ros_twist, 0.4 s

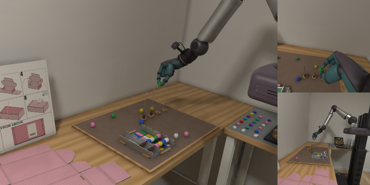R 597 -7 191, 9 36 -93, 97 -25 0, 4, tips 15 33 124, 16 60 125, 7 45 63, -10 42 56, -22 41 51. Base. Camera -160 971 593, 63 -69 -35, -71 -69 9

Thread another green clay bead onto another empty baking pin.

twist: {linear: {x: 0.027, y: 0.025, z: -0.033}, angular: {x: 0.01, y: -0.01, z: 0.09}}
gripper: {position: 0.000}
thumb: {thumb_x: 0.000, thumb_y: 0.000, thumb_z: 0.000}
index: {index_x: 0.000, index_y: 0.000, index_z: 0.000}
middle: {middle_x: 0.000, middle_y: 0.000, middle_z: 0.000}
ring: {ring_x: 0.000, ring_y: 0.000, ring_z: 0.000}
little: {little_x: 0.000, little_y: 0.000, little_z: 0.000}
cmd_vel: {linear: {x: 0.000, y: 0.000}, angular: {z: 0.000}}
